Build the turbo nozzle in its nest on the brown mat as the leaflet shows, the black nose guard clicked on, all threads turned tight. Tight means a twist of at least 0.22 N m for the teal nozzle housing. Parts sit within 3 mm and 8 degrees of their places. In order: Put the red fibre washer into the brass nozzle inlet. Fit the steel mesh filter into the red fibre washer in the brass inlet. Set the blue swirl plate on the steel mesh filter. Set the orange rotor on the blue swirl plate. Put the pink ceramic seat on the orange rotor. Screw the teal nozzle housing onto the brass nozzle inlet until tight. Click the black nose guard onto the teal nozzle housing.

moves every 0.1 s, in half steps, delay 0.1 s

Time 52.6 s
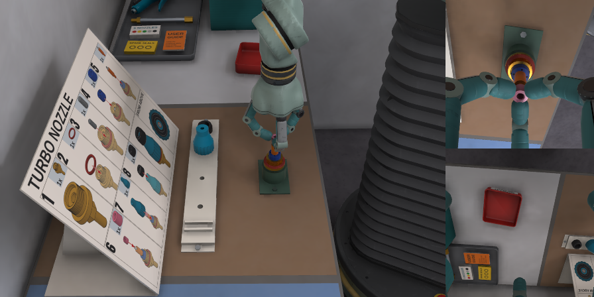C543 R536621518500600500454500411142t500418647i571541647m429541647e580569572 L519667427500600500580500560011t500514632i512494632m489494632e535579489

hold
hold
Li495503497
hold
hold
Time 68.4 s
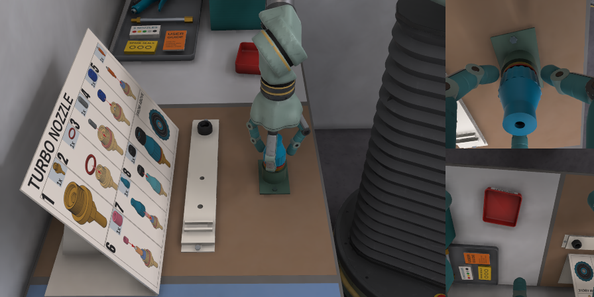C543 R536621518500600500454500411142t500418647i571541647m429541647e580570572 L520674427500600500588500548050t500533646i528483647m471483646e534587490

L502496498500362500500e500506502
L502498500500368500500e501506504
L504498501500406500500
Le500502500
hold
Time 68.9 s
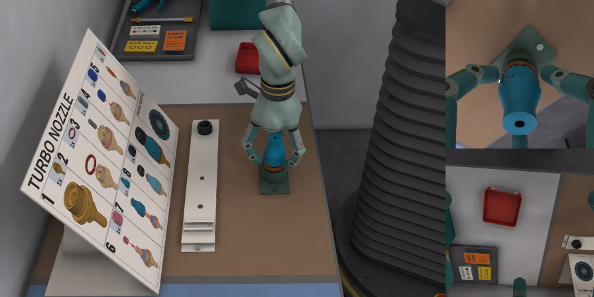C543 R536621518500600500454500411142t500418647i571541647m429541647e580570572 L520674427500600500518500598050t500533646i528483647m471483646e534587490

Lt500497500i496503499m503502500
Lt500496500i495503499m504502500
Lt500496500i496503500m504502500
Lt500496500i501500500m504502500
Lt500496500i501500500m504502500
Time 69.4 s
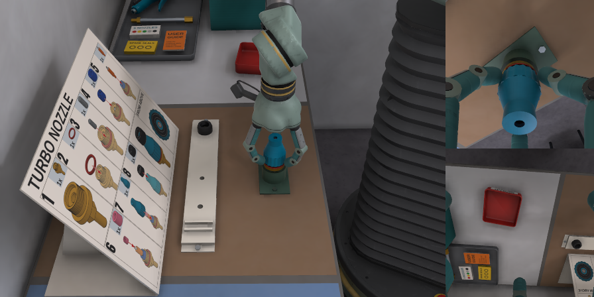C543 R536621518500600500454500411142t500418647i571541647m429541647e580569572 L520674427500600500514500599042t500529646i525485647m475485646e534587489

Lt500501500m504502500
Lt500499499i497502499m502502499
Lt500493498i490506497m508505497
Lt500488496i485509494m514509493
Lt500487495i484510493m516509492
L502496502498506500500
L502496500500542500500
